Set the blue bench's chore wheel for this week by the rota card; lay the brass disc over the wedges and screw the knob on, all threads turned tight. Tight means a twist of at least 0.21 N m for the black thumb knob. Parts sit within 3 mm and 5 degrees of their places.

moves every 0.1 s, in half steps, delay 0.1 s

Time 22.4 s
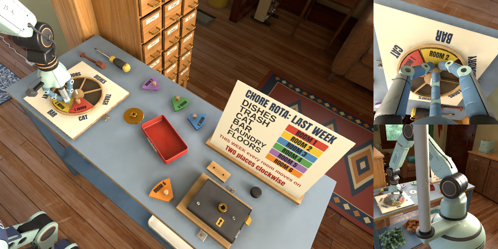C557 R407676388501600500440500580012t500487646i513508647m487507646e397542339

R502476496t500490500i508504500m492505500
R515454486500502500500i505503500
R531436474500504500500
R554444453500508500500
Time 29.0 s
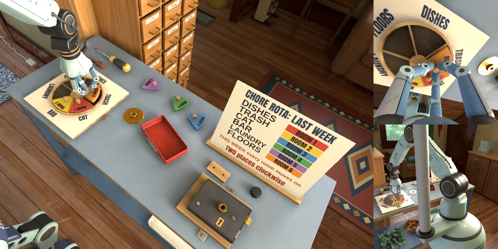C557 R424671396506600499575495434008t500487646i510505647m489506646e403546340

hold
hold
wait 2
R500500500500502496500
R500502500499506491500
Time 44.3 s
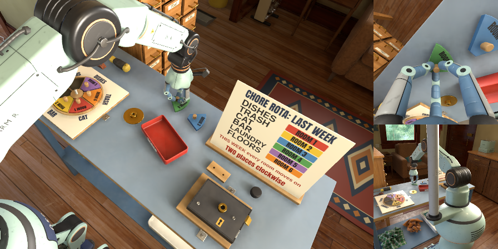C557 R504678397500600501467501405010t500488647i513507647m489507647e459571338

R485472502500488500500t500511494i486492492m514492491
R463448504500468500500m513492492
R439428507500448500500i487493493
R415430510500430500500
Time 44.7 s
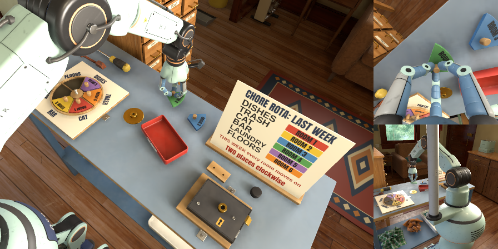C557 R499670397500600501485501401008t500489646i512506646m490506646e456564338

R397442511500416500500
R391468513498410501500
R386488513498406501500
R389500514499408503500
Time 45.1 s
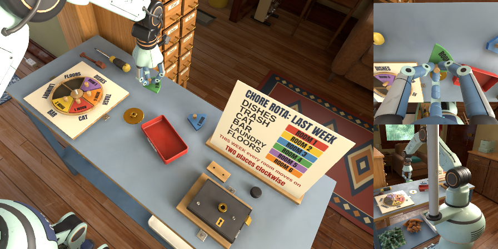C557 R476660400500600500547500412008t500489646i512507646m490506646e444550336

R388500512499408503500
R388500512501408502500
R388500512501406502500
R391498513501408502500
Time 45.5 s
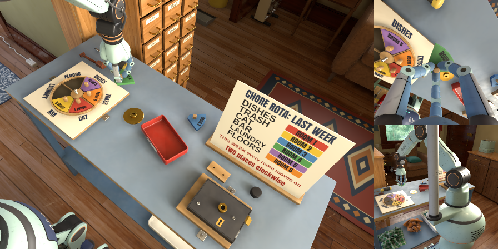C557 R451660402500600500593500464008t500489646i512507646m490506646e433544338

R388500512501408502500
R388502512504408502500
R392504512505410501500
R403516510504418500500
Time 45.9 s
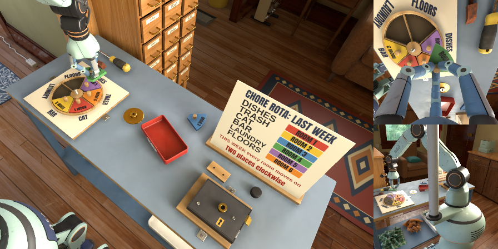C557 R426660405499600501594500533008t500489646i512507646m490506646e421542339

R416532509503430501500
R441542507504452502500
R469544503504474502500
R488532500504488502500
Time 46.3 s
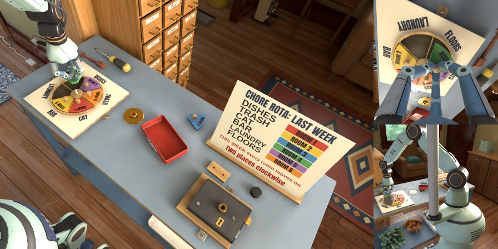C557 R410668407498600503570499572008t500489646i512507646m490506646e413544343

R496518500504496502500
R500508500
hold
R502502499
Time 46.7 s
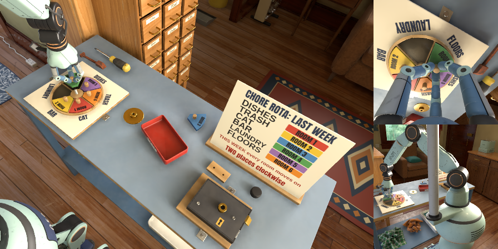C557 R409671407497600505567498574008t500489646i512507646m490506646e413546344

hold
hold
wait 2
R499502498502504496500
R499504498503508493500
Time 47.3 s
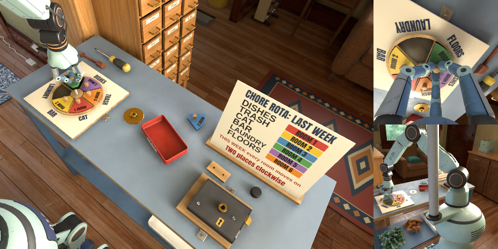C557 R409672407498600505568498574008t500489646i512507646m490506646e413546344

R497506499
R500508500
R502512499500502500500
R500514500499502498500
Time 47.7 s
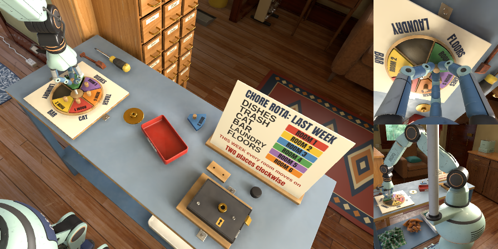C557 R409673407500600507570495571008t500489646i512507646m490506646e412547345

R499514503493500497500i486493492
R498512504488500496500
R499506503491500496500
hold
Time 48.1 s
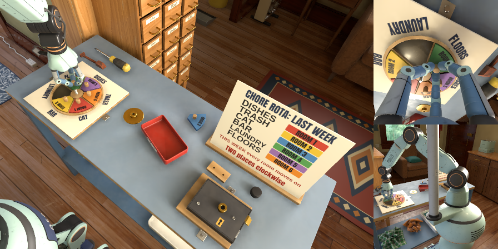C557 R409676407503600501570497571008t500489646i512507646m490506646e411550347

hold
hold
R498500501499500503500t500505498i493497497m506496497
R498498501497500507500t500499500i500499500m501500500
Rt500498500i502501500m498501500
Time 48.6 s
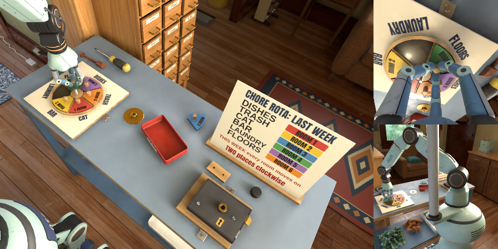C557 R409676407502600500570498571008t500489646i512507646m490506646e411551348

R502496499t500496500i504502500m497502500
R503486501t500489500i509506500m491505500
R506472499500496500500t500489500i509506500m490505500
R525448494500486500500i505503500m493504500
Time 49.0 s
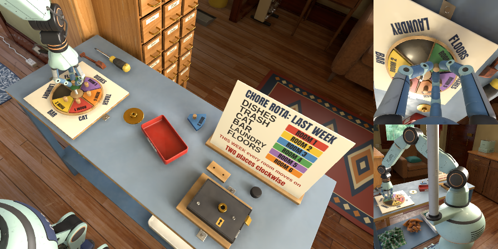C557 R409674407500600499570501571018t500484646i516509646m486508647e412550347

R547432488500476500500
R578446478501458502500
R606472471498444501500
R623488467500436500500
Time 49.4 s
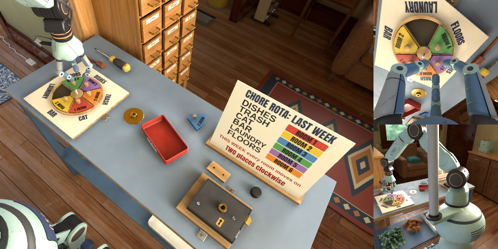C557 R419663404500600500555500584032t500476646i521512646m479512647e417542341

R629496466500430500500
R628500464499430498500
R630500463499428498500
R631500465500428500500
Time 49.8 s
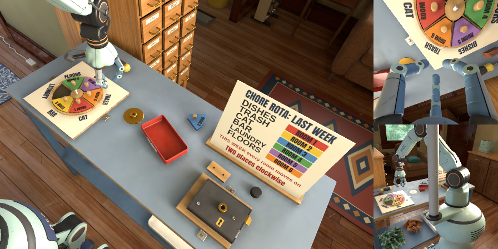C557 R447661397500600499507501600032t500476646i521512646m479512647e430540336

R633502464500428500500
R630502463501430497500
R629500466501430497500
R629500466500428500500
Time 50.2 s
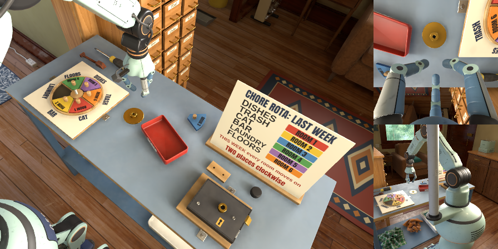C557 R477661389500600500454500589032t500476646i521512646m479512647e443543331

R628504464500430500500
R626512465502432499500
R620522467501434497500
R595530475501448497500
